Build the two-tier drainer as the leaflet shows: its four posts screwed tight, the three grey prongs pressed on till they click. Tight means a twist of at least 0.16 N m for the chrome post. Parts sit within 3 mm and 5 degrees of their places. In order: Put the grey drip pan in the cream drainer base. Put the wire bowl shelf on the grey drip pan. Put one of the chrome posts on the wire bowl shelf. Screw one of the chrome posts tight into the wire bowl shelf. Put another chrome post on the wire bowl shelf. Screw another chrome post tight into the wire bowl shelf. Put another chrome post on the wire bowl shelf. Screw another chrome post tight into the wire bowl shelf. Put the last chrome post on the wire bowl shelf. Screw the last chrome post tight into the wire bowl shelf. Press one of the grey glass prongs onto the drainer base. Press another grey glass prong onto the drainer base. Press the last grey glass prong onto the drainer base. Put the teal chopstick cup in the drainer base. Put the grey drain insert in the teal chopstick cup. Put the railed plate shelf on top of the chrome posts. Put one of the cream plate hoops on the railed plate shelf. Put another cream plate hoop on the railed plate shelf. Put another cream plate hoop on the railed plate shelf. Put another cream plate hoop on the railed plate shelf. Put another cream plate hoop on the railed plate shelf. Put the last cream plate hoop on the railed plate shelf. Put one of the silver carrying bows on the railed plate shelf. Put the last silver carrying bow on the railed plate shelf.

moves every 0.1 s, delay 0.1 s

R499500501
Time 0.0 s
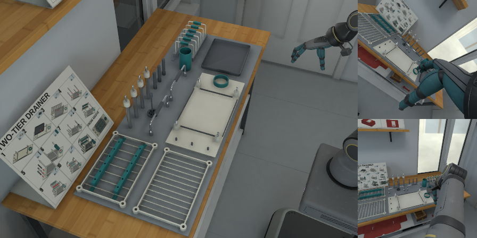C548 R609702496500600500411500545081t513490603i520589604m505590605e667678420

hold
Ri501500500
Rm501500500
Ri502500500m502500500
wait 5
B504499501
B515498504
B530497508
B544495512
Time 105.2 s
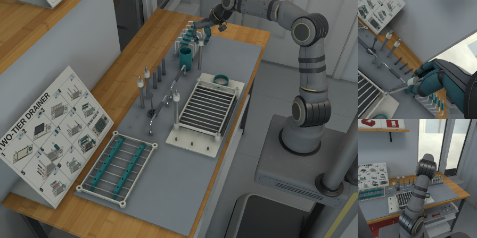C548 R521723555500600500407500536017t513523604i520552605m505553606e598665490

R501528501
R500525500
R500518500
hold
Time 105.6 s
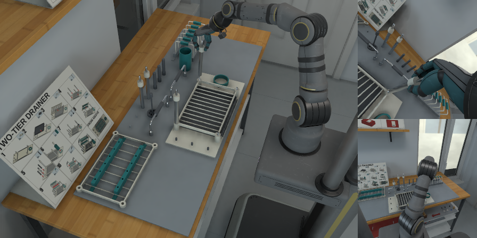C548 R522731555500600500407500537017t513523604i520552605m505553606e599665492

hold
hold
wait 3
R499500501
R498502502
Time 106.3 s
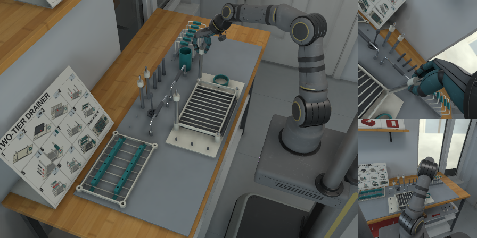C548 R522733555500600500407500537017t513523604i520552605m505553606e599666493

R497503503
R498504502
R499505501
R499506500
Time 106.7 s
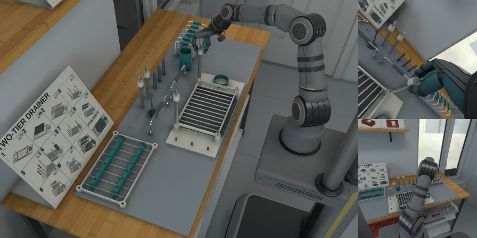C548 R521734556500600500407500536017t513523604i520552605m505553606e598666494

R499506500
R499507499501500500500
R499507499502500499500
R499507498
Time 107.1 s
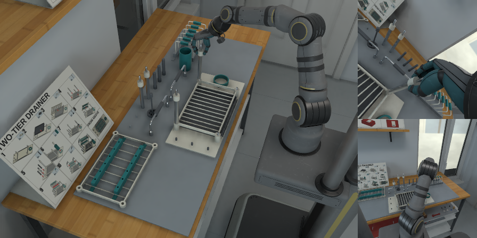C548 R521736556500600500407500537017t513523604i520552605m505553606e598667494

hold
R500503499
hold
R500500500
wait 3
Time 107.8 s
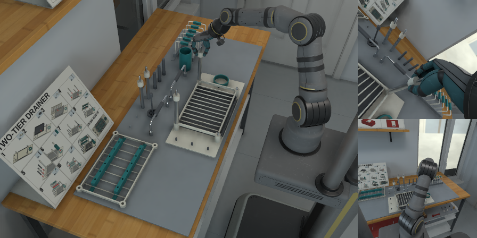C548 R521737555501600502407500537017t513523604i520552605m505553606e598667494

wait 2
R501500501499500501500
R501500501498502501500
R502500501498513501500
R501500501499527500500
R501501501500540500500
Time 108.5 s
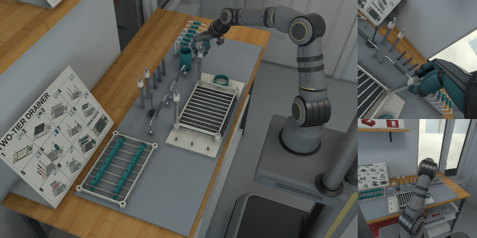C548 R521737555500600500408500539017t513523604i520552605m505553606e598666494

R501501500500549500500
R501500500500553500500
R501500500500556501500
R501500501501561500500
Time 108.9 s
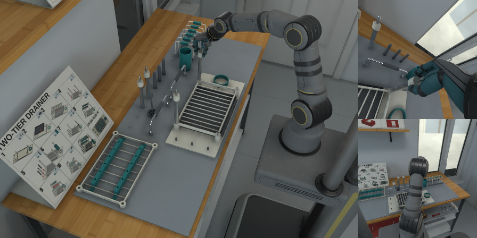C548 R521737555501600499439502579016t513524604i520553605m505553606e592664485

R501500501501567500500
R501500501502574499500
R501499501502578499500
R501499501503579498500
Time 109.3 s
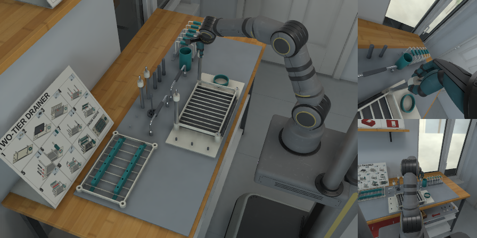C548 R521737555499600497502503600017t513524604i520553605m505553606e581666480

R501500500502578498500t501514496i499493498m500492497
R501500500502570498500t500505499i500498500m500498499
R500500499501558499500t500501500i500501500m500501500
R500500499501539499500t501500500i500502500m500502500
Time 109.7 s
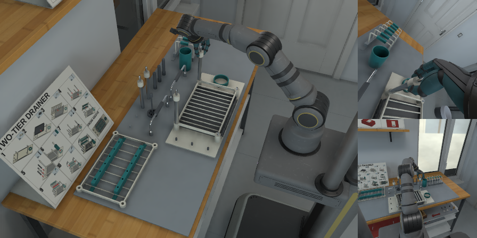C548 R521737556500600499572501569018t512522605i520552605m505553606e565678484

R500501499500520499500t501500500i500503500m500502500
R500501499500498500500t501499500i500503500m500502500
R500500499500479500500t501495500i500506500m500506500
R500499500500459500500t501495499e526457479
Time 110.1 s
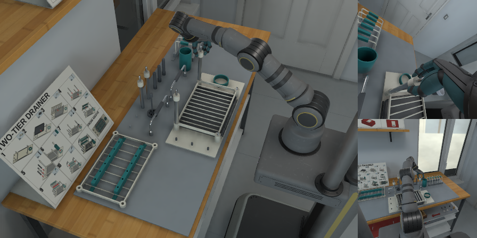C548 R521737556500600500585500553023t512521605i520556605m505556606e560688489

R501499500500445500500t500497499i500504500
R500499499500434500500
R500500498500429500500t500501500
R500500498500427500500
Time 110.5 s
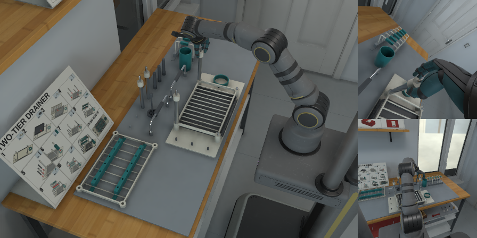C548 R522737556500600500553500585031t513517604i520560605m505561606e569675483

R500499498500428501500
R500499499500432501500
R500498500501438501500
R501498501501444501500
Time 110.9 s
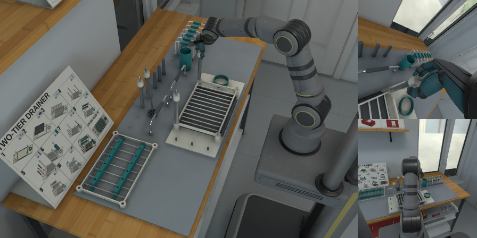C548 R521738555501600498481502598030t513518604i520561605m505561606e583665480

R501498502501447501500
R501499503500446501500
R500498503500443502500
R499497503499437502500
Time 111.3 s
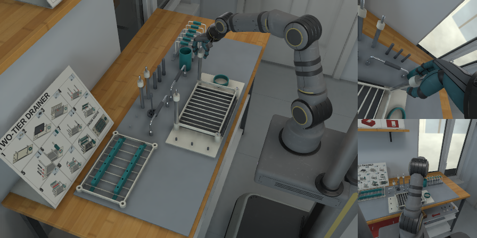C548 R522738555502600499425502566030t513518604i520561605m505561606e592664485

R499496502499432503500
R499496502499428503500e515539559
R499496502499427503500
R500497502498427503500
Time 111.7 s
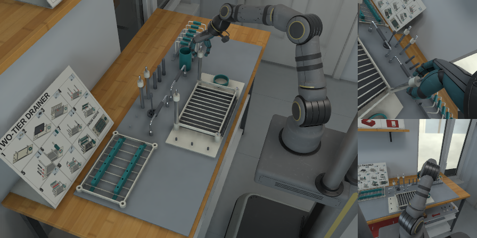C548 R521738555503600500401503512030t513518604i520561605m505561606e598670499

R501498503498429502500t500502500i500497500m500496499
R502500502498437501500t500504500i500495500m500494499
R503502502498448501500i500495500
R503502500498465500500t500504500i500495500m500495500
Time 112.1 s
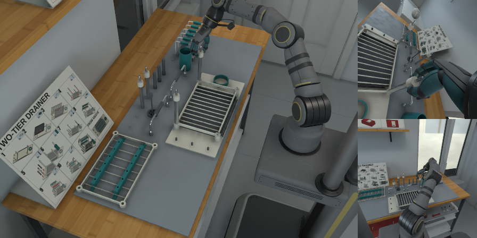C548 R521736556500600501423501436024t513520604i520557605m505557605e592687514

Ri500495500m500496500
Rt500503500i499500500m500496500
Rt500499500i499498499m501500500
Rt500506499i499495499m500498499
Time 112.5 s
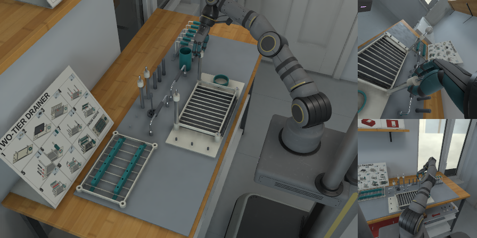C548 R521737555500600500439500420020t513522604i520555606m505553605e582699517

Rt501513496i499491497m500494497
Rt502519494i499490497m499491496
Ri499490497
R501500500500502500500
R501500500500512500500
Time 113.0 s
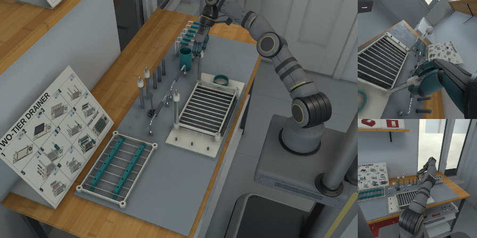C548 R521737555500600500440500420017t513524604i520554605m505553605e581700517

R501500500500525500500i498490497
R501500500500542500500
R501500500500556500500
R501500499500566500500
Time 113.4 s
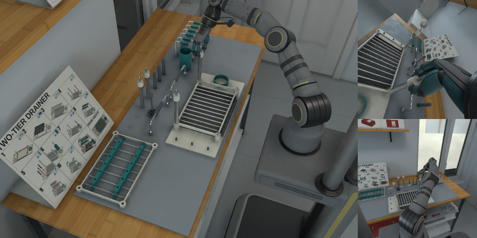C548 R521737556500600500430500429016t512524604i520554605m504552604e589692516

R501500499500571500500
R501501499500573500500
R501501500500574500500
R501501500500571500500
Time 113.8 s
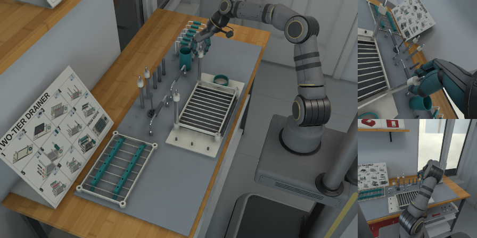C548 R521737555501600500400501496016t512524604i520553605m504552604e599673504

R501501500500567501500
R501500500501561501500
R500500500501556501500
R500500500501554501500
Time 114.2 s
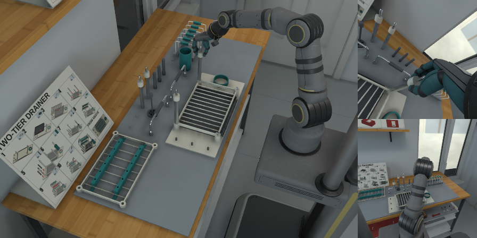C548 R521737555501600499417502556016t512524604i520553605m504552604e594664488

R500500500501555500500
R500500500501560500500
R500500500501565499500
R499500501502570499500
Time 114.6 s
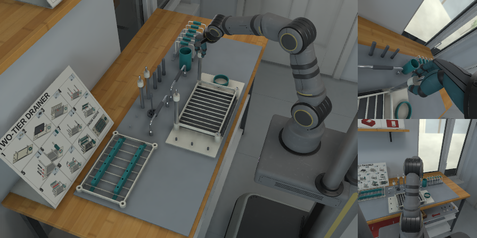C548 R522737555500600498468502595016t512524604i520554605m504553604e586664480

R499500501502573498500e451532508
R499499501502574498500
R500500500502572498500t503513496i499493498m500494498
R500500500501564498500t501505499i500498499m500498499
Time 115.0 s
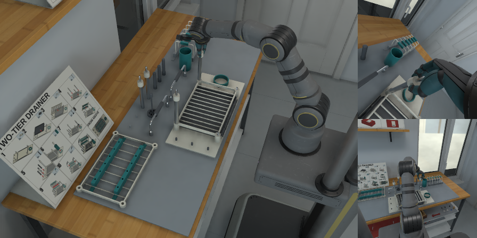C548 R521737555499600498539502592016t512524604i520553605m504552604e572672481

R500500499501553499500t501500500i500501500m500501500
R500500499500535499500t501500500i500502500m500502500
R500500499500518499500t501499500i500503500m500502500
R500500499500497499500t501499500i500503500m500502500
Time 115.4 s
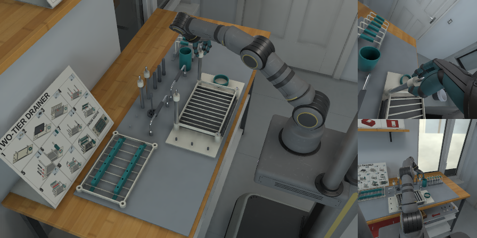C548 R522737556499600500584501554020t510521604i520554605m504554605e561686488

R500500500500478500500t501496500i500506500m500505500
R500499500500459500500t502496500m500505500
R500499500500444500500m501504500
R500499499500435500500t501499500
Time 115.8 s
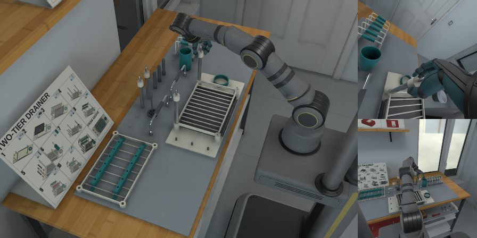C548 R521737556500600500577500564028t512518604i520559605m504558605e563682486

R500500498500429500500m501502500
R500500498500428500500
R500500498500428501500
R500499499500432501500
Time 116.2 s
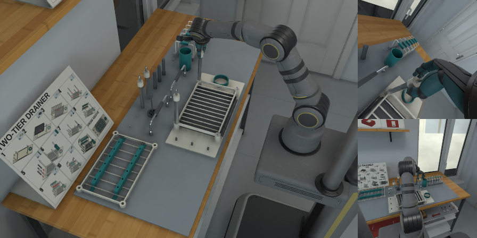C548 R521737556500600499518501598031t513517604i520561605m505561605e576669480

R500498500501437501500
R500498501501443501500
R500498502501447501500
R500499503501446501500
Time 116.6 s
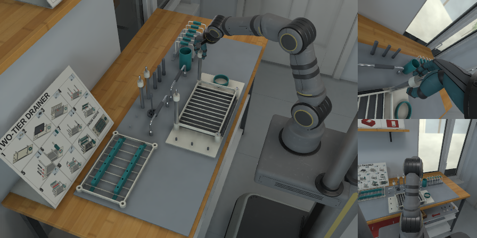C548 R521738555501600499452502588031t513517604i520561605m506561605e588663481

R500498503500443502500e529511539
R499497503500437502500
R499496502499432503500
R499495502499429503500
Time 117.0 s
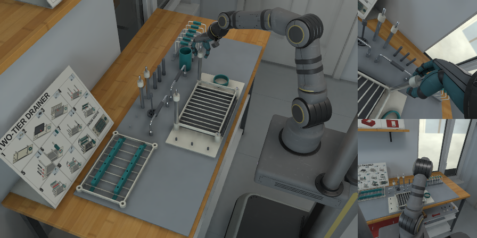C548 R522738555503600500412503547031t513517604i520561605m506561605e595666491

R500496502498427503500
R500497502498427503500
R501499502498429502500t500503500i500498500m500498500
R502500502498437501500t500505500i500496500m500496500
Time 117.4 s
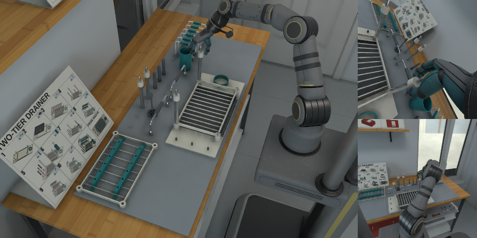C548 R521737555501600501403502475031t513517604i520561605m506561605e597677507

R503501501498448500500i500496500
R503502500498465500500t500504500i500496500m500496500
R502502499499480500500t500503500i500496500m500496500
Rt500503500i500496500
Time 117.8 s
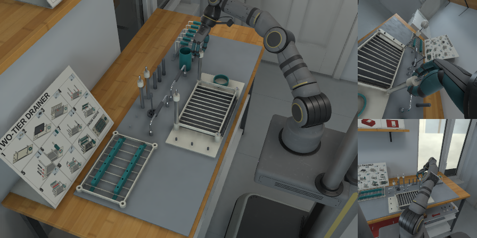C548 R521737556500600500434500425023t513522604i520556605m506557605e584696516

Rt500499500i500501500m500496500
R501500500t500502500i499499500m500499500
Rt501510498i499495499m500497499
Rt501514496i499493498m500496498
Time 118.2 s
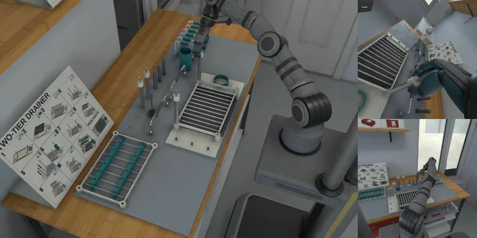C548 R521737555499600500440500420020t513522604i520555605m506554605e581699516

hold
R500500500500502499500t502513496i499492498m499494498
R500499500500512500500
R500499500500525500500
R500499500500542500500m500494498
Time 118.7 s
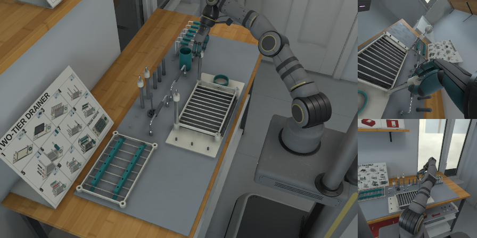C548 R521737556500600500436500423017t513524604i520554605m505554605e582698516

R500499499500556500500
R501500499500566500500t501515496i498491498m500494498
R501500499500571500500t501517495i498491497m500494498
R501500499500573500500t502518494m500493497
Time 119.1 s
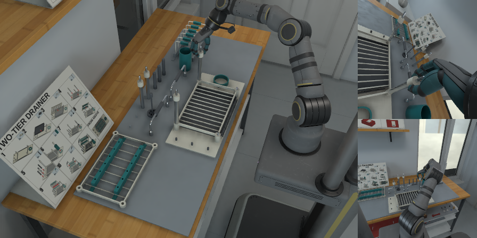C548 R521737556500600500408500460017t513524604i520554605m505553605e595682511

R501501500500573500500t503519494i499491497
R501501500500570500500
R501500500501566500500
R500500500501560501500
